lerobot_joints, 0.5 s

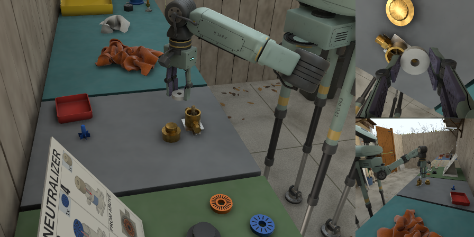R joints -51 110 70 98 66 106 -78, 690 -19 967, -1 0 -100, 40 -91 0, 45. Torso joints 549. Base. Camera 1134 805 1484, -39 -74 -55, -89 46 2
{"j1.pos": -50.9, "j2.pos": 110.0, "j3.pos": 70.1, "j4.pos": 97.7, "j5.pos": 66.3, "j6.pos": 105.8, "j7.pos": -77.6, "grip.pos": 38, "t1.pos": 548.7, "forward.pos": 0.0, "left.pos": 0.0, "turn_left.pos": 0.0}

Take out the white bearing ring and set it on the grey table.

{"j1.pos": -44.4, "j2.pos": 104.3, "j3.pos": 76.2, "j4.pos": 96.4, "j5.pos": 73.7, "j6.pos": 101.8, "j7.pos": -61.4, "grip.pos": 35, "t1.pos": 548.7, "forward.pos": -0.1, "left.pos": 0.0, "turn_left.pos": 0.0}
